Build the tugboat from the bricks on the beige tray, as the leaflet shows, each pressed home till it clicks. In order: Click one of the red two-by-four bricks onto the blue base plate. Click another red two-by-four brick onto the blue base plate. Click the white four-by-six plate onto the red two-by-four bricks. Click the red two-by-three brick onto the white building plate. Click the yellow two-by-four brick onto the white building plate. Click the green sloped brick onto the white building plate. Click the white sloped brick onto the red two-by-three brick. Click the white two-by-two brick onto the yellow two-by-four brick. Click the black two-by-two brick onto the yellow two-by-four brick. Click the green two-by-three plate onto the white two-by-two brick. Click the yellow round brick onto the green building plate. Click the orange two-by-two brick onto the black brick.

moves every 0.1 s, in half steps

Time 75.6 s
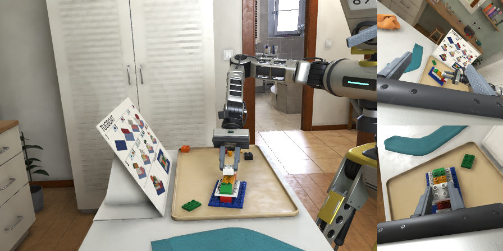C515 R524597473482566427403500524030e550530577 L585514414407536508491458590110e683536374

R502510499
R500508500
R500506500
R500506500
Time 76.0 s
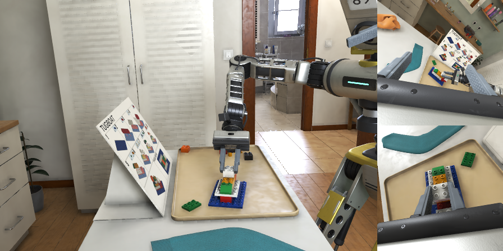C515 R524598473482566427403500524030e549531576 L585514414407536508491458590110e683536374

R500510500
R500514500502500499500
R500518500
R501522502
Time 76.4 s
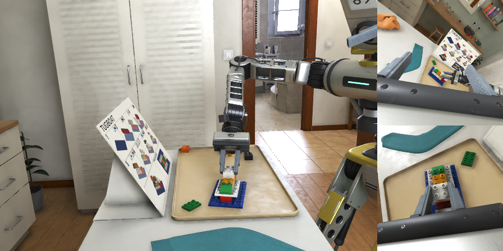C515 R524599473482566427403500524030e549532576 L585514414407536508491458590110e683536374

R501522502
R501524502506500498500
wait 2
R500518500504500499500
R500510500
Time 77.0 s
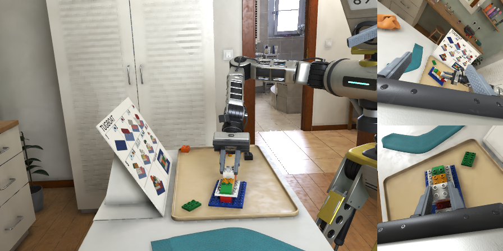C515 R524599473482566427403500524030e549533576 L585514414407536508491458590110e683536374

R500506500503500498500
R500502500502500499500
hold
hold
R500502500502500499517
